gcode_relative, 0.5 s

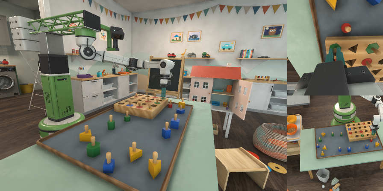R 885 186 822, 0 0 -100, 17 -99 0, 12. Base. Camera 1152 -730 1050, -41 88 -24, 90 43 3

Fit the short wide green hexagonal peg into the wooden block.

G91 G1 X0.3 Y0.0 Z-0.4 A0.0 B0.0 C0.0 S22.3
